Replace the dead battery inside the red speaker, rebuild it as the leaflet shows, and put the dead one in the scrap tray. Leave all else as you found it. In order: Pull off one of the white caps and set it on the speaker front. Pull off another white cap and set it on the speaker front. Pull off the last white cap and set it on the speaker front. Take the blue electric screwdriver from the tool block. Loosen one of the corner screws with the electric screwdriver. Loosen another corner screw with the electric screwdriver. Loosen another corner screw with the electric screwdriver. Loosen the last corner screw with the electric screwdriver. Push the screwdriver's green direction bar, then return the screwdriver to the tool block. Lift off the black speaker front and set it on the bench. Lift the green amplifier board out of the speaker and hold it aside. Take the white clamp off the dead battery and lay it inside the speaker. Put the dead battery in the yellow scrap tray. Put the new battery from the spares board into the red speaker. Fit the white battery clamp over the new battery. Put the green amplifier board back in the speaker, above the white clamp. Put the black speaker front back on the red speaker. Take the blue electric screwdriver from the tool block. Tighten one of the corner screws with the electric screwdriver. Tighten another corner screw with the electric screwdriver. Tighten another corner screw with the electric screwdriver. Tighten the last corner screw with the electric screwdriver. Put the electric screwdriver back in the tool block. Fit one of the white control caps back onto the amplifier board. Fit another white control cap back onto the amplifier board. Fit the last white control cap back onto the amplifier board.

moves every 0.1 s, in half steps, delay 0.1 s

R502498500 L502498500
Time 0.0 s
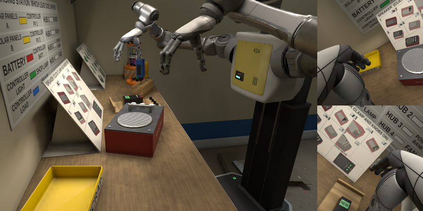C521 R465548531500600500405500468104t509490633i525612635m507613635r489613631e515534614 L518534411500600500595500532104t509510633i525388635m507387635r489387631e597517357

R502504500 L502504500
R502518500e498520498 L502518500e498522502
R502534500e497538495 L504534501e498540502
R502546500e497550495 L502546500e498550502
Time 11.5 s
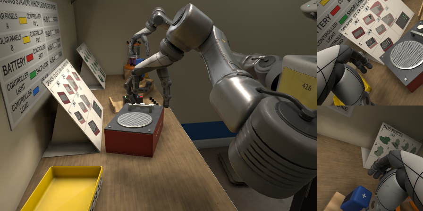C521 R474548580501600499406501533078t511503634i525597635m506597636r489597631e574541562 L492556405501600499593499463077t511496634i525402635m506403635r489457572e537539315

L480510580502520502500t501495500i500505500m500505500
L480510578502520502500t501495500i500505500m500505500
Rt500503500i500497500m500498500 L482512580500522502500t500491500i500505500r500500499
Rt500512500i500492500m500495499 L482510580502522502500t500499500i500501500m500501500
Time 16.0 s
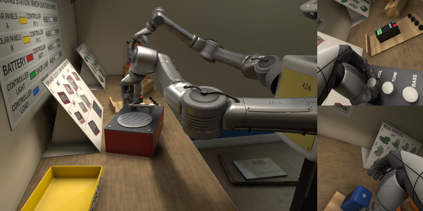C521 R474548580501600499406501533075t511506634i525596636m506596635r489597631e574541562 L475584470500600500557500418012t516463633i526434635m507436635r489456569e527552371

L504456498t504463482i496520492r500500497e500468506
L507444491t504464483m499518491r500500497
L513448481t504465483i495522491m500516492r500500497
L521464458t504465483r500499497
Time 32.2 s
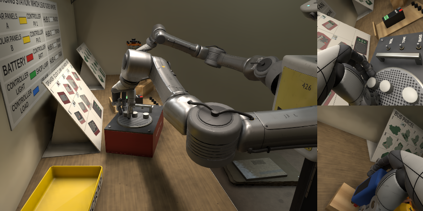C521 R475570580500600500405500532063t512513634i525591635m506592635r489592631e582550566 L470583444499600500557500418035t514475634i526424635m507424635r489456571e527554348

Rt500504500i500498500m500498500r500498500 L506450494
R504498498t501515498i500491499m500494499r500497500 L512430477500498500500
Rt500501500i500497500m500497500 L519426456500494500500
Rm500498500 L529440432500490500500
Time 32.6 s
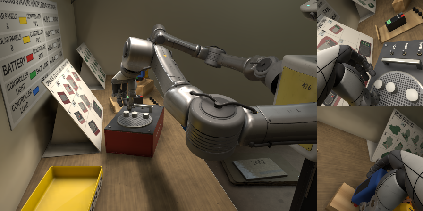C521 R475570580500600500405500532053t513518634i525587635m506588635r489589631e583550566 L473569438499600500559501420034t514474634i526424635m507424635r489456571e527547344

Rt499496500i500499500r500498500 L535462413500488498500e516486422
Rt500502500i500499500r500497500 L538474403500488498500e521492416
Rt501511499i500494500m500498500 L540478402500488498500e527492414
Rt500500501i500499500m500497500 L541480404500486498500
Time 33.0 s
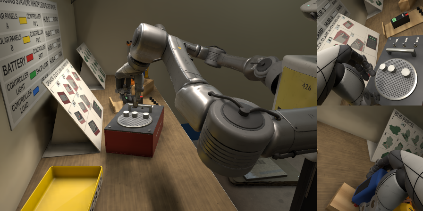C521 R475570580500600500405500532051t513519634i525585635m506587635r489586631e582550566 L480564421499600501566501425034t514474634i526424635m507424635r489456571e532545325

Rt500507500i500495500m500497500r500496500 L541480404498486498500
Rt500498500i500499500m500499500r500499500 L541480404498486498500
Rm500497500r500498500 L541480404500486498500
L540480402500488498500
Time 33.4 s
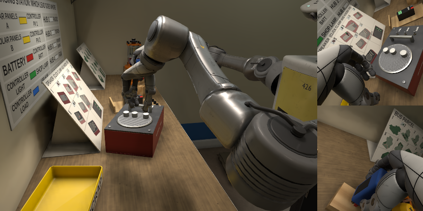C521 R475570580500600500405500532046t514521634i525582635m506584635r489584631e582550566 L488560401499600501573501432034t514474634i526424635m507424635r489456571e541543308

Rt500501500i500498500m500499500r500498500 L540480402498488498500
Rt500502500i500497500m500497500r500496500 L541480404498486498500
Rt500504500m500499500 L541480404500486498500
Rt501514498i500493499m500496500 L541478404500488498500
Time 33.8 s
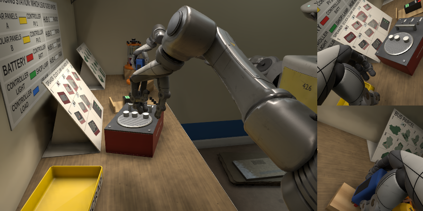C521 R475570580500600500405500532042t514522634i525579635m506581635r489580631e582550565 L496556381498600500580502440034t514474634i526424635m507424635r489456571e553541292

Rt500502500i500498500m500498500r500498500 L539480407500488498500
Ri500499500m501500500r500497500 L534484421498488498500
Rt501515497i499490498m500496499r500495500 L527488438498490498500
Rt503531491i498483496m500492498 L515492465
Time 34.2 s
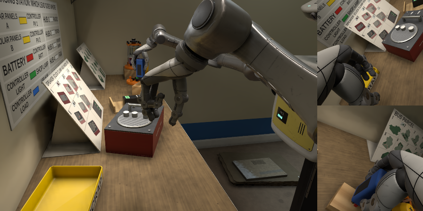C521 R475570580500600500405500532039t514524634i525578635m507579635r489578632e582550565 L503552364499600500584501446034t514474634i526424635m507424635r489456571e567538280

Rt504535488i498481495m500491497r500495499 L507498485
Rt503531490m500491498r500494498
Rt502527492i499483496m500492498
Rt503530491i499481496m500491498r500495499
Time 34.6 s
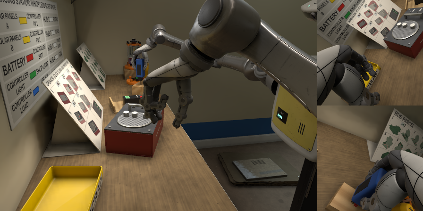C521 R475570580500600500405500532037t514525634i525578635m507578635r489577631e582550565 L503552363499600500585500447034t514474634i526424635m507424635r489456571e568537280

Rt504541484i498475493m499488497r500494499
Rt505542482i498475492m499488496
Rt505544481i498473491m499486495r500493498
Rt505544481
Rt505544481
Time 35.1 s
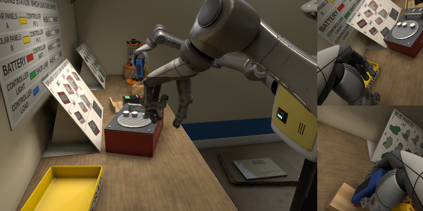C521 R475570580500600500405500532036t515526634i525577635m506578635r489577631e582550565 L503552363499600500585500447034t514474634i526424635m507424635r489456571e568537280

Rt505544481m500486496
R502492498t505544481
R502472498t505544481
R502446498t505544481
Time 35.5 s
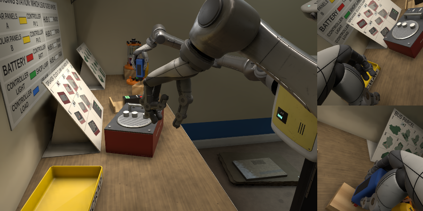C521 R475569580500600500405500532036t515526634i526577635m507578635r489577631e582550565 L503552363499600499585500447034t514474634i526424635m507424635r489456571e568537280

R504420498t505544481
R504402496t505544481
R505396490t505544481
R506406477502496502500t505544481
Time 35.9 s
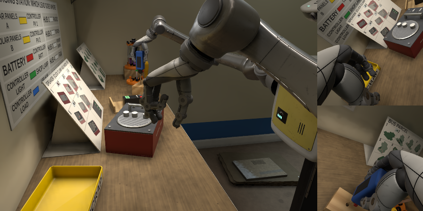C521 R475553580500600500405500532036t515526634i526577635m507578635r489577631e576542563 L503552363499600499585500447034t514474634i526424635m507424635r489456571e568537280

R516438449502492502500t505544481
R524472418500488500500t505544481e512492505
R528490403500486500500t505544481e523496510
R530494401500486500500t505544481e515502507
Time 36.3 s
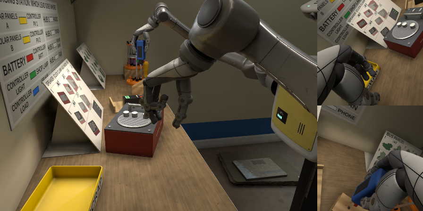C521 R478542567499600501403499526036t515526634i526577635m507578635r489577631e579539563 L503552363499600499585500447034t514474634i526424635m507424635r489456571e568537280

R528494401498486500500t505544481e506504504
R528496399498484498500t505544481i496473491e504504502
R528496399498484500500t505544481
R528496401498486500500t505544481
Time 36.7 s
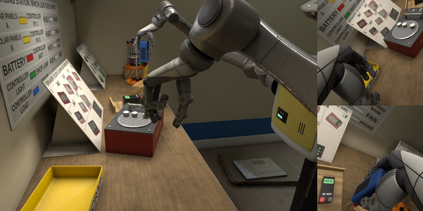C521 R484542547499600501401499515036t515526634i525577635m507578635r489577631e581540565 L503552363499600500585500447034t514474634i526424635m507424635r489456571e568537280

R528494401498486498500t505544481
R528494401498484498500t505544481
R528496399498484500500t505544481r501494499
R528496399498486500500t505544481
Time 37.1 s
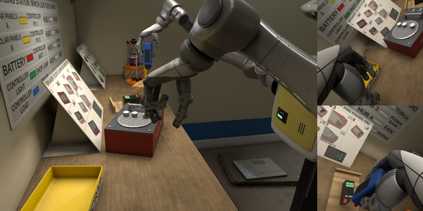C521 R489541526499600501400499505036t515526634i524577635m507578635r488577631e578540563 L503552363499600499585500447034t514474634i526424635m507424635r489456571e568537280

R528494399498486500500t505544481
R528494399498484500500t504544481
R528496399498484500500t504544481
R528496401500484500500t504544481
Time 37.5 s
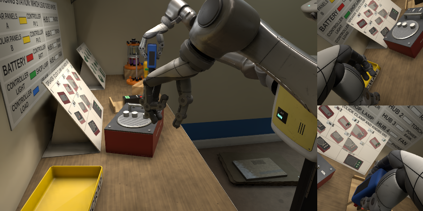C521 R495541505498600500400498494036t515526634i524577635m507578635r489577631e571541560 L503552363499600499585500447034t514474634i526424635m507424635r489456571e568537280

R528496401500484498500t504544481
R526494402498486498500t504544481e449488466
R526494402498486500500t504544481e460478471
R527496410498486500500t504544481e459484469
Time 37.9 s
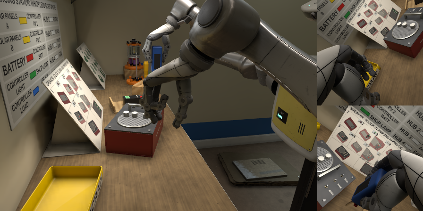C521 R500541484498600500401498484036t515526634i524577635m507578635r489577631e561538553 L503552362499600499585500447034t514474634i526424635m507424635r489456571e568537280

R521508434498490500500t504544481e468500476
R511520463498494500500t504544481e481514487
R505516486t504544481 L502498502
Rt504544481
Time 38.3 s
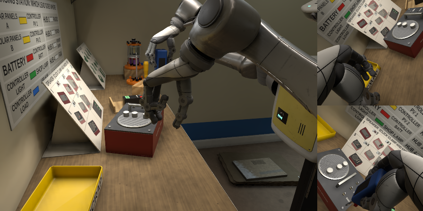C521 R503544472498600500403498477036t515526634i524577635m507578635r489577631e557539550 L503552362499600500585500447034t514474634i526424635m507424635r489456571e568537280

Rt504544481
Rt504544481
Rt504544481
Rt504544481
Rt504544481
R502498502t503544481
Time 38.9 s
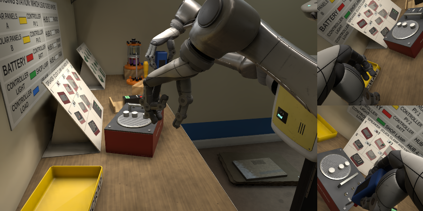C521 R503544472498600499403498477036t515526634i524577635m507578635r489577631e557539550 L503552362499600500585500447034t514474634i526424635m507424635r489456571e568537280

Rt503544481
Rt503544481
Rt503544481
Rt503544481
R504498502t503544481
R506504506502500500500t503544481
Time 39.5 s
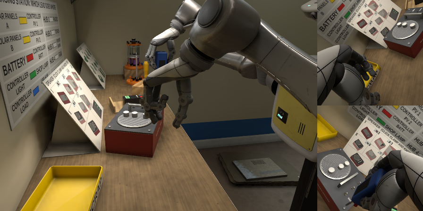C521 R503544473498600499403498477036t515526634i524577635m507578635r489577631e557539551 L503552362499600500585500447034t514474634i526424635m507424635r489456571e568537280

R506504506t503544481
Rt503544481
R504500500t503544481
R504508500t503544481
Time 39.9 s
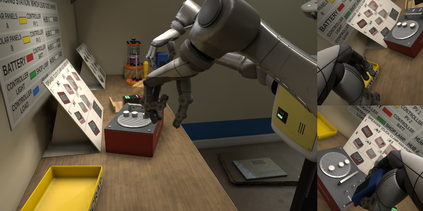C521 R504545473499600500403499477036t515526634i524577635m507578635r489577631e558540551 L503552362499600500585500447034t514474634i526424635m507424635r489456571e568537280

R502512500t503544481
R502516500t503544481
R502514500t503544481
R502516500t503544481
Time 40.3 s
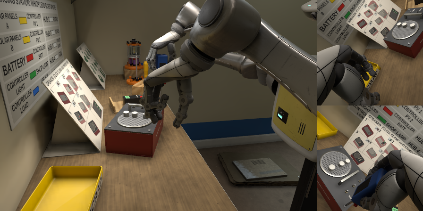C521 R504547473498600500403498477036t515526634i524577635m507578635r489577631e558541552 L504552362499600500585501447034t514474634i526424635m507424635r489456571e568537280

R500518500t502544481
Rt502543481
Rt505544481r500493498
Rt505544481
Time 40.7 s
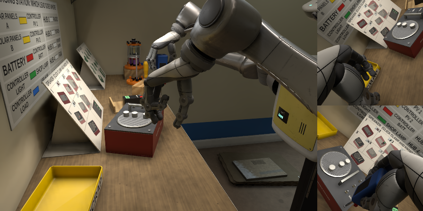C521 R504547473498600500403498478036t515526634i524577635m507578635r489577631e558541552 L504552362499600500585500447034t514474634i526424635m507424635r489456571e568537280

Rt505544481
Rt505544481r500494499
Rt505544481
Rt505544481
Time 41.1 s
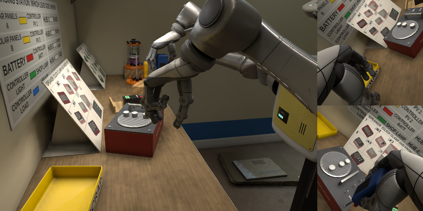C521 R504547473498600500403498478036t515526634i524577635m507578635r488577631e558541552 L504552362499600500585501447034t514474634i526424635m507424635r489456571e568537280

Rt505544481
Rt505544481
Rt505544481
Rt505544481
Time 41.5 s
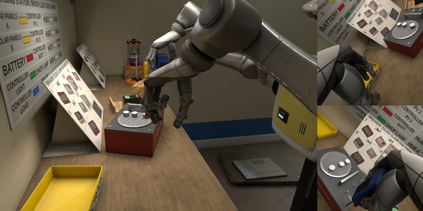C521 R504547473498600500403498478036t515526634i524577635m507578635r488577631e558541552 L504552362499600500585501447034t514474634i526424635m507424635r489456571e568537280

Rt505544481
Rt505544481
Rt505544481
Rt505544481
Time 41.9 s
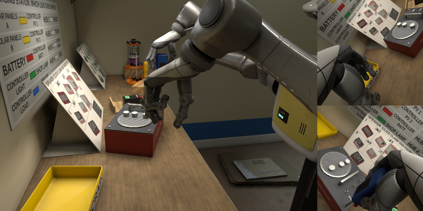C521 R504547473497600500403498478036t515526634i524577635m507578635r488577631e558541552 L504552362499600500585501447034t514474634i526424635m507424635r489456571e568537280

Rt505544481
R500520502t505544481
Rt505544481
R500520502t505544481
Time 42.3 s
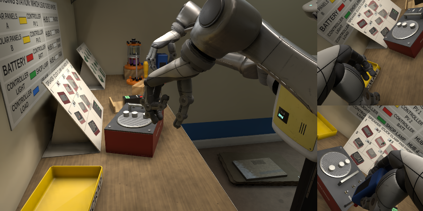C521 R504547473498600500403498478036t515526634i524577635m507578635r488577631e558541552 L504552362499600500585501447034t514474634i526424635m507424635r489456571e568537280

R502518502t505544481
Rt505544481
Rt505544481
R500518502t505544481
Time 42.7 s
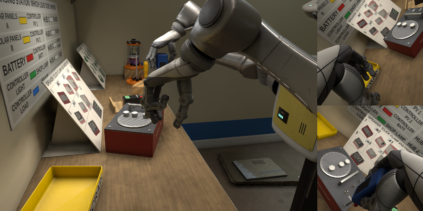C521 R504546473498600500403498478036t515526634i524577635m507578635r488577631e558541552 L504552362499600500585501447034t514474634i526424635m507424635r489456571e568537280

Rt505544481
Rt505544481
Rt505544481
Rt505544481
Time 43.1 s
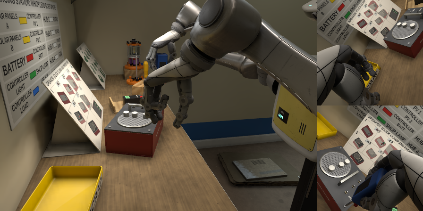C521 R504546473498600500403498478036t515526634i524577635m507578635r488577631e558541552 L504552362499600500585501447034t514474634i526424635m507424635r489456571e568537280

Rt505544481
Rt505544481
Rt505544481
Rt505544481
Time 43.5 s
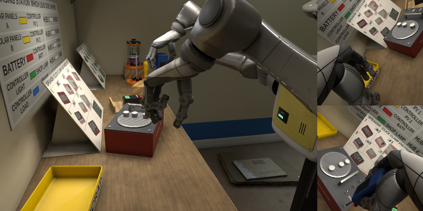C521 R504546473498600500403498478036t515526634i524577635m507578635r488577631e558541552 L504552362499600500585501447034t514474634i526424635m507424635r489456571e568537280

Rt505544481
Rt505544481
Rt505544481
Rt505544481
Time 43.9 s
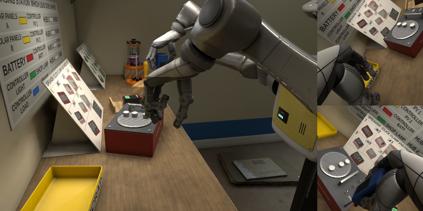C521 R504546473498600500403498478036t515526634i524577635m507578635r488577631e558541552 L504552362499600500585501447034t514474634i526424635m507424635r489456571e568537280

Rt505544481
Rt505544481
Rt505544481
Rt505544481
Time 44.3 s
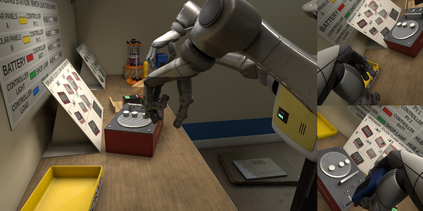C521 R504546473498600500403498478036t515526634i524577635m507578635r488577631e558541552 L504552362499600500585501447034t514474634i526424635m507424635r489456571e568537280

Rt505544481
Rt505544481
R502512502t505544481
R502502500t505544481
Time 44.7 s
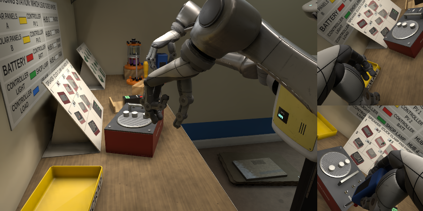C521 R504546473498600500403498477036t515526634i524577635m507578635r488577631e558541552 L504552362499600500585500447034t514474634i526424635m507424635r489456571e568537280

R500486494t505544481
R499472482t505544481
R496472450t505544481e461474465
R492482418t505544481e448466450
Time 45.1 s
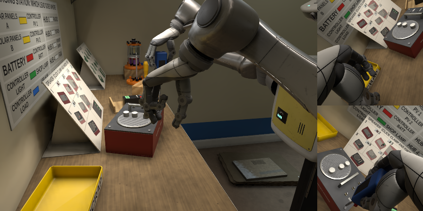C521 R503543466499600500403499477036t515526634i524577635m507578635r488577631e553537547 L503552363499600499585500447034t514474634i526424635m507424635r489456571e568537280

R486490405t505544481e436472433
R486494401t505544481e442468432
R486496401t505544481e446470430
R486494403t505544481e443482420
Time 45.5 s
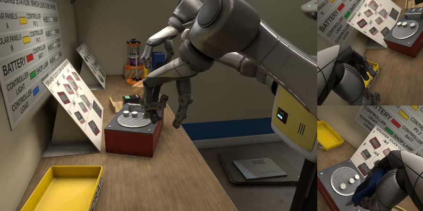C521 R499542447499600501403499477036t515526634i524577635m507578635r488577631e541530533 L503552362499600500585500447034t514474634i526424635m507424635r489456571e568537280

R486496401t505544481e445488414
R486496401t505544481e460470421
R486496405t505544481e468466424
R489496413t505544481e470480424
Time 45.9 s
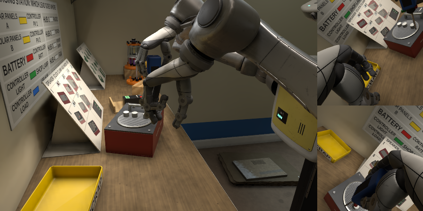C521 R496542426499600501403499477036t515526634i524577635m507578635r488577631e532524515 L503552362499600500585500447034t514474634i526424635m507424635r489456571e568537280

R493508436t505544481
R497518464t505544481
R499516488t505544481
Rt505544481
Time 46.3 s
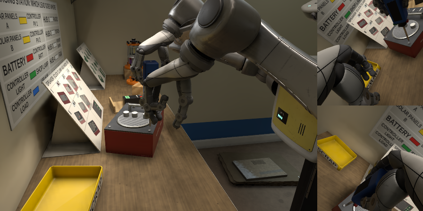C521 R494545416499600500403499477036t515526634i524577635m507578635r488577631e528524507 L503552362499600500585500447034t514474634i526424635m507424635r489456571e568537280

Rt505544481
Rt505544481
R502496500t505544481
Rt505544481
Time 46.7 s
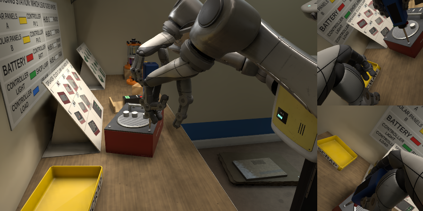C521 R494545416499600500403499477036t515526634i524577635m507578635r488577631e528525507 L504552362499600500585500447034t514474634i526424635m507424635r489456571e568537280

Rt505544481
R500498504t505544481
R500502504t505544481
R500508504t505544481
R502512502t505544481
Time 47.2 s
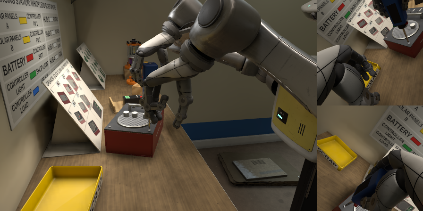C521 R494546416499600500403499477036t515526634i524577635m507578635r488577631e528525507 L503552362499600500585500447034t514474634i526424635m507424635r489456571e568537280

R502514502t505544481
R502514502t505544481
R502518502t505544481
Rt505544481
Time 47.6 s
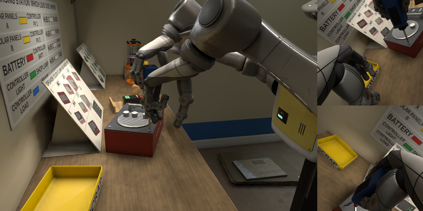C521 R494547416498600500403498477036t515526634i524577635m507578635r488577631e528526507 L504552362499600500585501447034t514474634i526424635m507424635r489456571e568537280

Rt505544481
R498518504t505544481
Rt505544481
Rt505544481
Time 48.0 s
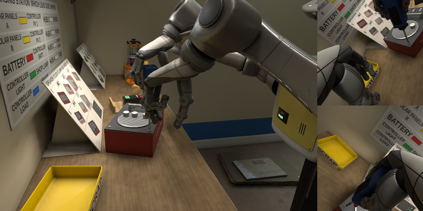C521 R494547416498600500403498477036t515526634i524577635m507578635r488577631e528526507 L504552362499600500585500447034t514474634i526424635m507424635r489456571e568537280

Rt505544481
Rt505544481
Rt505544481
Rt505544481
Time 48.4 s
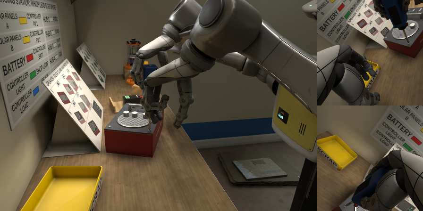C521 R494547416498600500403498477036t515526634i524577635m507578635r488577631e528526507 L504552362499600500585501447034t514474634i526424635m507424635r489456571e568537280

Rt505544481
Rt505544481
Rt505544481
Rt505544481
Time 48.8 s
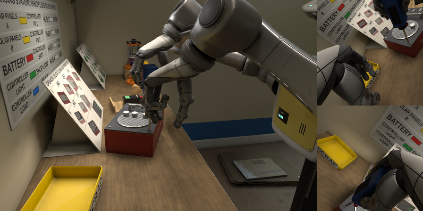C521 R494547416498600500403498477036t515526634i524577635m507578635r488577631e528526507 L504552362499600500585501447034t514474634i526424635m507424635r489456571e568537280

Rt505544481
Rt505544481
Rt505544481
Rt505544481
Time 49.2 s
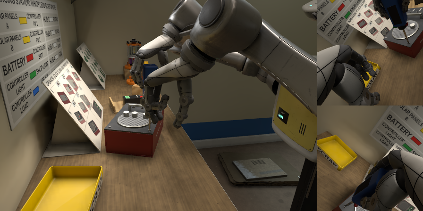C521 R494547416498600500403498477036t515526634i524577635m507578635r488577631e528526507 L504552362499600500585501447034t514474634i526424635m507424635r489456571e568537280

R500520502t505544481
Rt505544481
R500520504t505544481
Rt505544481
